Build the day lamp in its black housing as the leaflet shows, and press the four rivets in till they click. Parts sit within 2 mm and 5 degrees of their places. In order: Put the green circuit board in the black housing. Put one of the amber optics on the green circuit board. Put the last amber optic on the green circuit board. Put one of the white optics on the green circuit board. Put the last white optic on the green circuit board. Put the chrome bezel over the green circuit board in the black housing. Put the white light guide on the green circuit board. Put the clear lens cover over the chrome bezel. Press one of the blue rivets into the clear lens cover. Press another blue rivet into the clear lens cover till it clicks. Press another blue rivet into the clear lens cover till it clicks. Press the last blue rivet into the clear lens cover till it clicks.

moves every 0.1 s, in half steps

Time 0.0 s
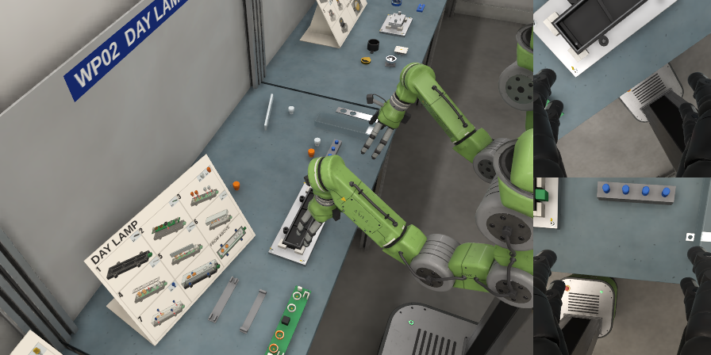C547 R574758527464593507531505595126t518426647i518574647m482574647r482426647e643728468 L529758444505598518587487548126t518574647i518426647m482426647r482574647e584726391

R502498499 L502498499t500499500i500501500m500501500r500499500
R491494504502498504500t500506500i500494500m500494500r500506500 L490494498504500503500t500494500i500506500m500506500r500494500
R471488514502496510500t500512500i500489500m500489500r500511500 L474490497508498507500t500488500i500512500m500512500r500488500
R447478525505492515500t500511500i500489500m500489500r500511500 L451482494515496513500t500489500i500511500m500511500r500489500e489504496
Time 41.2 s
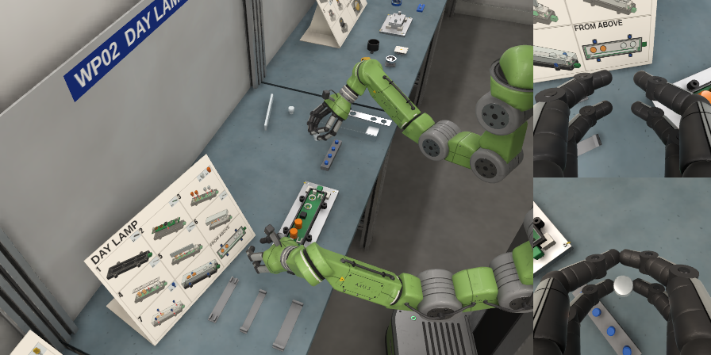C547 R529764541434568469457499590000t518492643i518505642m482518646r482484646e619744505 L485763428451564559576500565021t518519647i518482647m482482646r482518647e588751385

R481496394498476501500
R483498393498476501500
R483498393497478499500
R482500391499478498500e495510471 Le498498501
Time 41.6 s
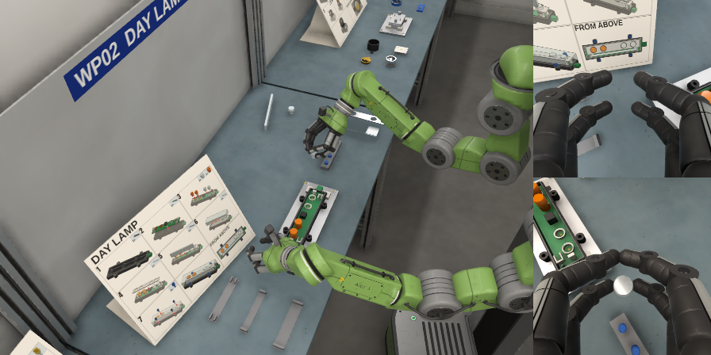C547 R525764519440568459443500582000t518492643i518505642m482518646r482484646e619745498 L485763428451564559576500565021t518519647i518482647m482482646r482518647e588751385

R483498393500478500500
R483500393498478501500
R481500394498478501500
R482506396498478501500
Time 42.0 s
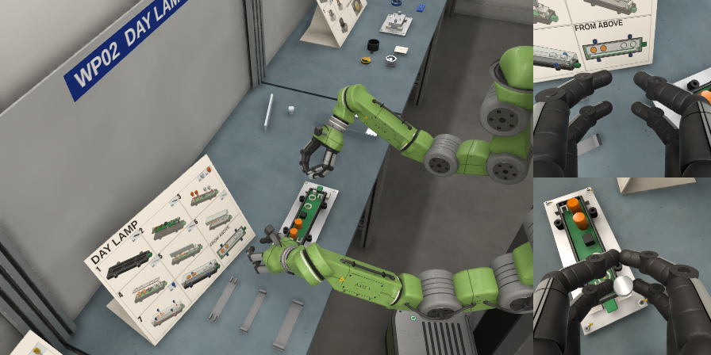C547 R521764497447569450431500572000t518492643i518505642m482518646r482484646e618746493 L485763428451564559576500565021t518519647i518482647m482482646r482518647e588751385

R485520406498480501500
R488536422500484500500
R493542452500490500500
R500540482
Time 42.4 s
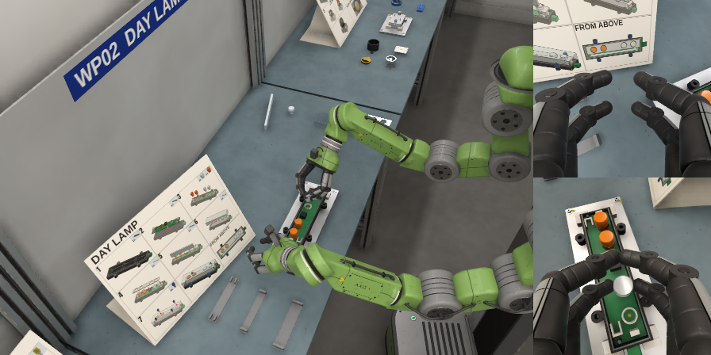C547 R518769481453569445424500564000t518492643i518505642m482518646r482484646e617748489 L485763428451564559576500565021t518519647i518482647m482482646r482518647e588751385

R504524498
R503508501
hold
hold
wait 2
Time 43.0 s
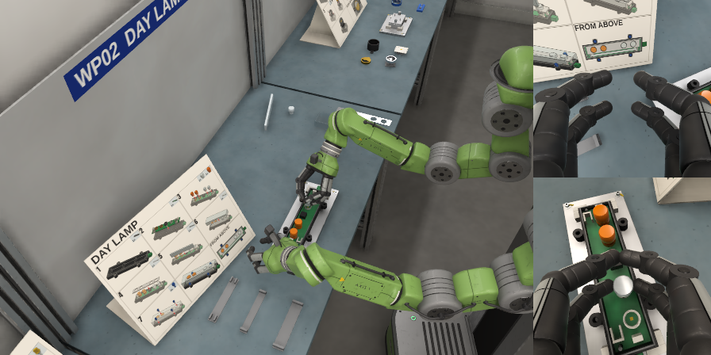C547 R518774480453568444423500564000t518492643i518505642m482518646r482484646e618750489 L485763428451564559576500565021t518519647i518482647m482482646r482518647e588751385

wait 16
R502500499501500502500
R504504498
R504506498501500502500
hold
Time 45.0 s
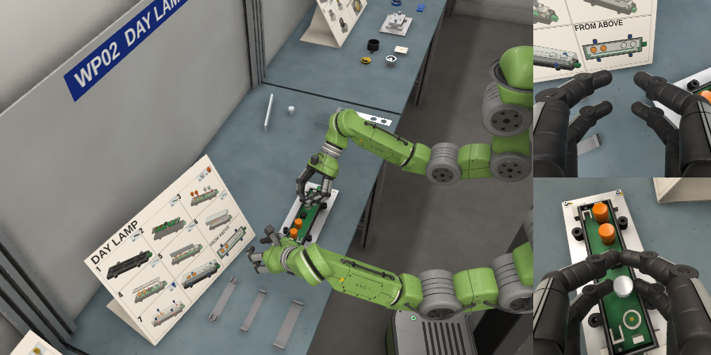C547 R519775480453568444423499564000t518492643i518505642m482518646r482484646e618750488 L485763428451564559576500565021t518519647i518482647m482482646r482518647e588751385

R502502499
R502504499
R501508497
R501508497
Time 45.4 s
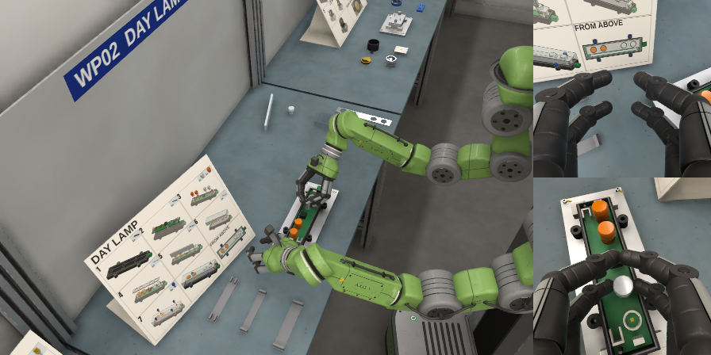C547 R518776480453568444423499564000t518492643i518505642m482518646r482484646e619751488 L485763428451564559576500565021t518519647i518482647m482482646r482518647e588751385

R502504499
hold
R502500499
hold
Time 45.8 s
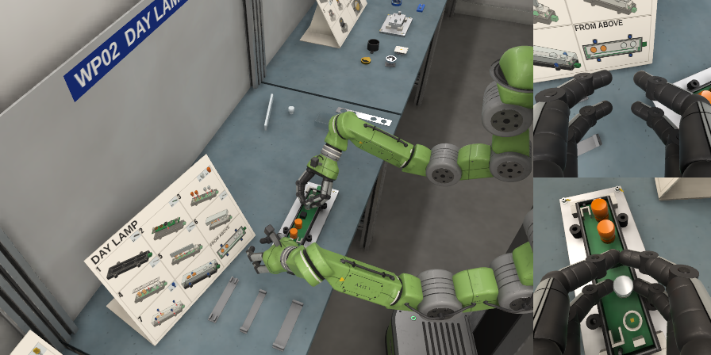C547 R518777480453568444423499564000t518492643i518505642m482518646r482484646e619751488 L485763428451564559576500565021t518519647i518482647m482482646r482518647e588751385

hold
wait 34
Rt500501499i500498498m500486494r500514494
Rt500497501i500504501m500491497r500508497
Rt500489502i500514503m500501499r500498499
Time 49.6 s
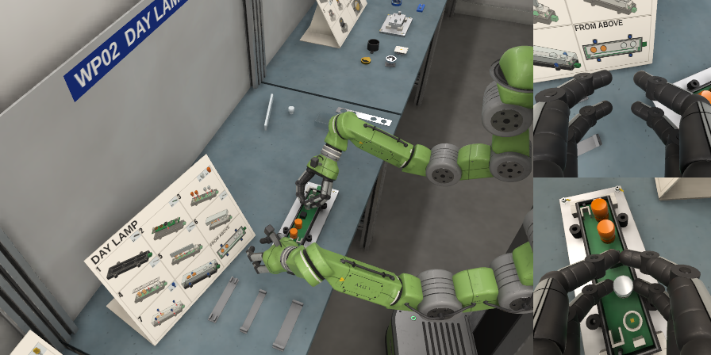C547 R518777480453568444423499564001t518490644i518507642m482518646r482484646e619751488 L485763428451564559576500565021t518519647i518482647m482482646r482518647e588751385

Rt500485503i500519505m500507501r500492501
Rt500488503m500507501r500491501
Rt500493501i500509502m500506501
Rr500497500
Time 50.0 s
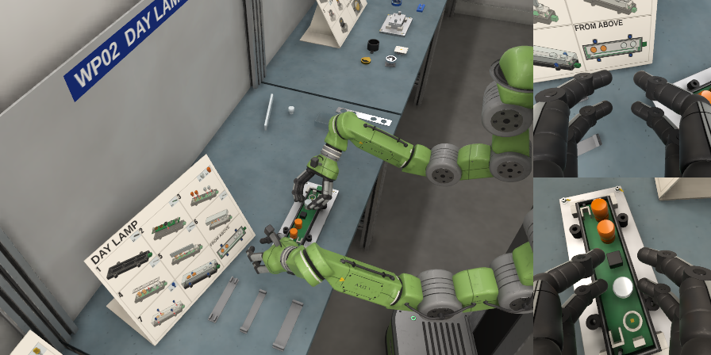C547 R518777480453568444423499564032t518476647i518523647m482524647r482476647e619751488 L485763428451564559576500565021t518519647i518482647m482482646r482518647e588751385

Rt500499500m500501500
R502494499
R504476498
R503456505501502502500
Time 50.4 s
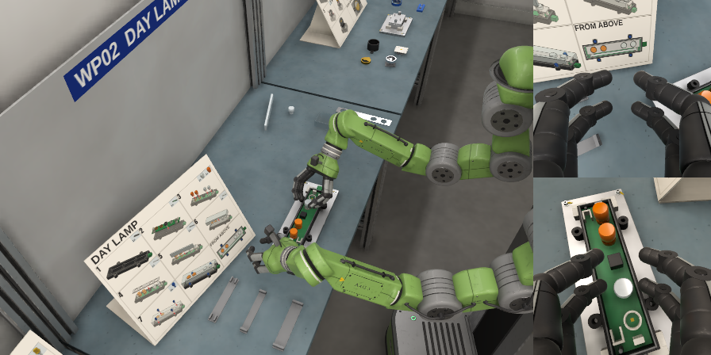C547 R518774480452568444423499564034t518475647i518525647m482525647r482475646e619750488 L485763428451564559576500565021t518519647i518482647m482482646r482518647e588751385

R501440526501508502500
R499440554500516500500
R498458580499524503500
R496482599499532503500
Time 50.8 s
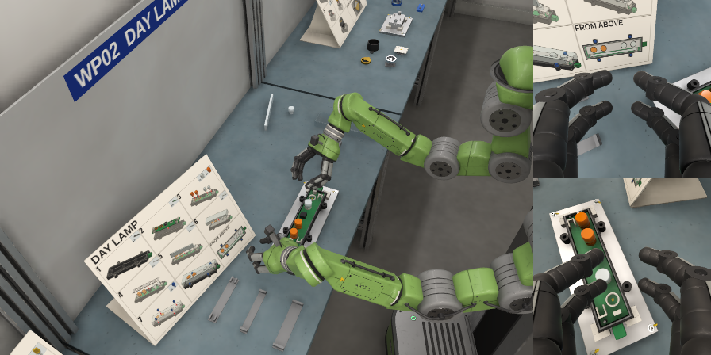C547 R518764493445567451432498574034t518475647i518525647m482525647r482475646e618747491 L485763428451564559576500565021t518519647i518482647m482482646r482518647e588751385

R495498608499534503500e501508522 Le498498501
R496502610499534503500e498510523 Le498496501
R498504609499534503500
R495502608502536504500
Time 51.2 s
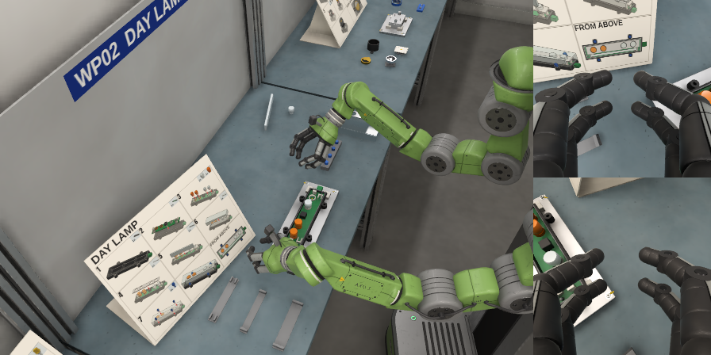C547 R516764516433566465452498588034t518475647i518525647m482525647r482475646e618748496 L485763428451564559576500565021t518519647i518482647m482482646r482518647e588750385

R495504608502536504500
R495504608500536504500
R497506607499536503500
R497504607501534502500
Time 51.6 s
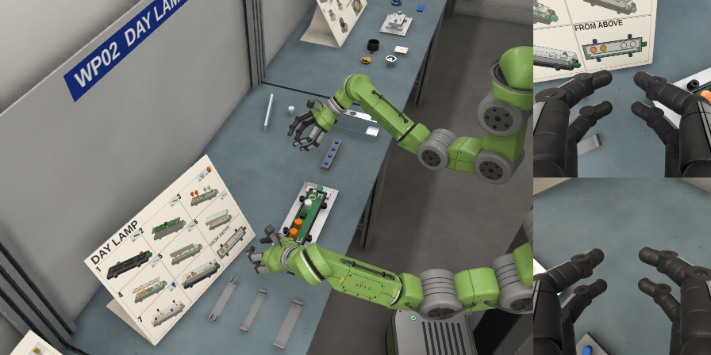C547 R514766539426565482475498597034t518475647i518525647m482525647r482475646e617748501 L485763428451564559576500565021t518519647i518482647m482482646r482518647e588750385

R495502608502534504500 L502498499
R495504608502536504500
R497504607502536504500
R496504605500536504500
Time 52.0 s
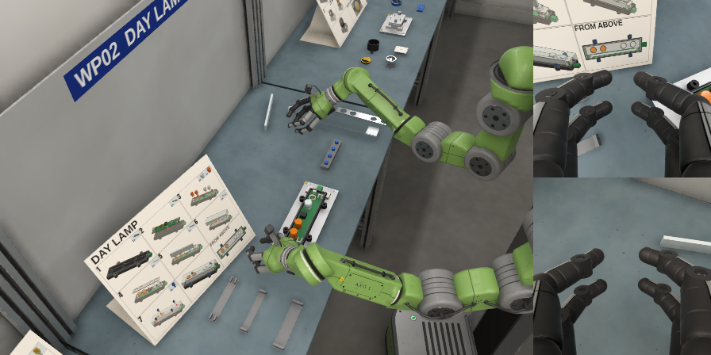C547 R513767563422563500499498600034t518475647i518525647m482525647r482475646e614746508 L485763428451564559576500565021t518519647i518482647m482482646r482518647e588750385

R495504608500536504500
R495504606501536502500
R497504607501536502500
R496506605502536504500
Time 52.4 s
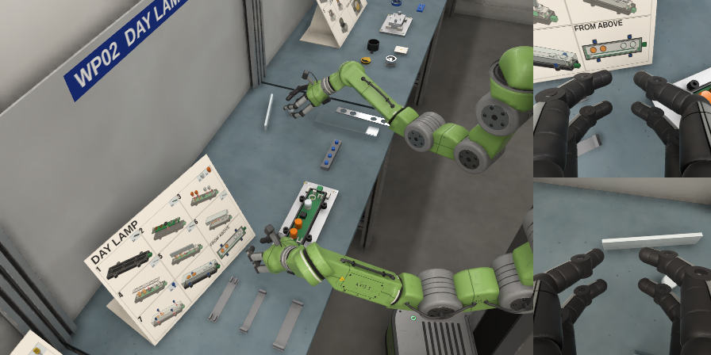C547 R512768586423562518523500597034t518475647i518525647m482525647r482475646e610743516 L485763428451564559576500565021t518519647i518482647m482482646r482518647e588750385

R496514601502534504500
R496522590501532502500
R497534559501522502500
R500536529503512501500
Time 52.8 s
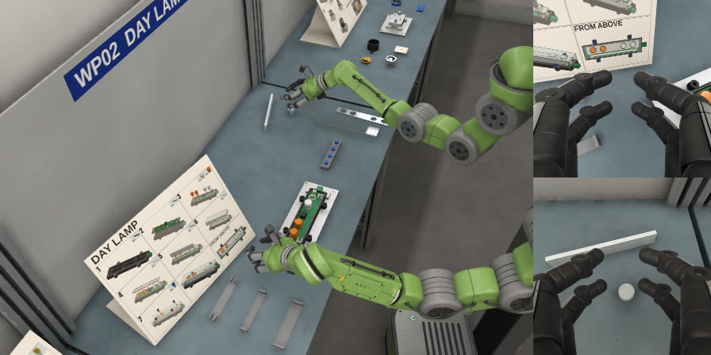C547 R510774603427561532540501592034t518475647i518525647m482525647r482475646e606740523 L485763428451564559576500565021t518519647i518482647m482482646r482518647e588750385

R503524507
R502506499
hold
hold
